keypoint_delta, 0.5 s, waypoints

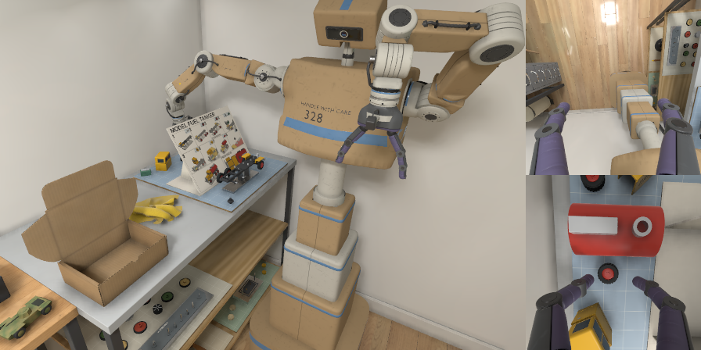R -366 613 1450, 9 98 15, 87 0 -49, 57, tips 0 -37 146, 0 36 146. L 265 313 669, 0 100 0, -86 0 51, 126, tips 0 75 146, 0 -74 147. Base. Camera 690, 1 46 89, 100 -3 0

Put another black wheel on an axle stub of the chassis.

R489552501502500498494501504t500500500i500500500 L500500500
